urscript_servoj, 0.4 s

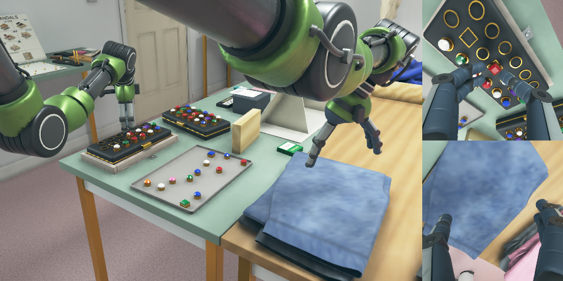R joints -13 58 32 25 -111 38, 722 -21 160, 19 6 -98, 91 -39 15, 126, tips 0 -75 146, 12 74 147, -12 74 147. L joints 38 13 95 -16 -73 -155, 475 563 87, -1 -2 -100, 45 89 -3, 21, tips 0 19 145, 12 -20 147, -12 -19 147. Torso joints 615. Camera 108 -409 503, 52 74 -42, 82 -57 -1
servoj([-0.2338, 1.0144, 0.5515, 0.4299, -1.9338, 0.6633]) # right
rq_move(0) # right
set_thumb([0.000, -0.075, 0.146]) # right
set_index([0.012, 0.074, 0.147]) # right
set_middle([-0.012, 0.074, 0.147]) # right
servoj([0.6637, 0.2330, 1.6600, -0.2799, -1.2768, -2.7022]) # left
rq_move(212) # left
set_thumb([0.000, 0.019, 0.145]) # left
set_index([0.012, -0.020, 0.147]) # left
set_middle([-0.012, -0.019, 0.147]) # left
set_torso([0.615])

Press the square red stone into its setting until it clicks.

servoj([-0.2342, 1.0167, 0.5464, 0.4295, -1.9313, 0.6625]) # right
servoj([0.6668, 0.2308, 1.6226, -0.2440, -1.3129, -2.7071]) # left
set_thumb([0.000, 0.020, 0.145]) # left
set_index([0.012, -0.018, 0.147]) # left
set_middle([-0.012, -0.020, 0.147]) # left
